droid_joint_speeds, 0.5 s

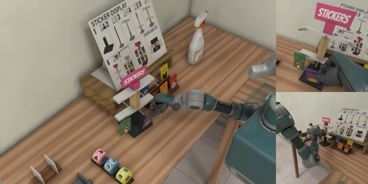R joints 20 28 -37 121 11 -64 57, 529 -8 146, 27 40 -88, 96 -3 28, 0, tips 15 39 124, 16 54 126, 7 43 68, -10 41 61, -21 40 55. Torso joints 814. Base. Camera -74 661 1209, 50 -48 -72, -70 -72 -1

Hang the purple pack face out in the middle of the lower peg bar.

[0.01, -0.05, -0.02, -0.06, -0.06, 0.03, 0.00, 1.00, 0.000, 0.000, 0.000, 0.000, 0.000, 0.000, 0.000, 0.000, 0.000, 0.000, 0.000, 0.000, 0.000, 0.000, 0.000, 0.000, 0.000, 0.000, 0.000]
